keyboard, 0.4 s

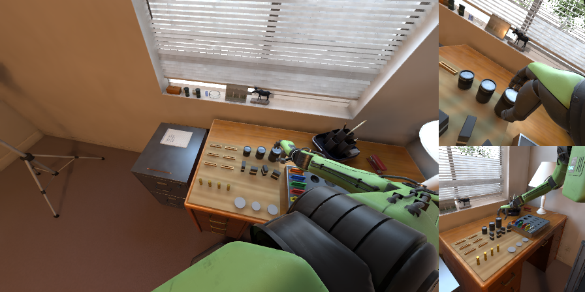R 308 679 482, -13 96 25, 7 -24 97, 56, tips 15 12 124, 24 82 126, 6 82 125, -10 40 66. Base. Head -28 52. Camera 812, 0 79 62, 100 0 0

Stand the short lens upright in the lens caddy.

> a73 f7 w40 k3 e13 l4 x1
